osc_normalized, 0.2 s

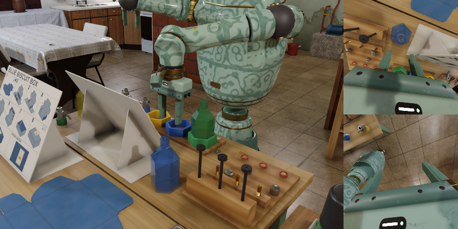R 210 -579 346, 0 0 -100, 0 -100 0, 110. L 602 250 220, 0 -2 -100, 20 -98 2, 47. Base. Camera 1096 867 590, -57 -71 -42, -78 63 1

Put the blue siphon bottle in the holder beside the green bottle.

[0.000, 0.000, 0.000, 0.000, 0.000, 0.000, -1.00, 0.114, 0.049, -0.063, 0.006, 0.002, 0.010, 0.15, 0.000, 0.000, 0.000]
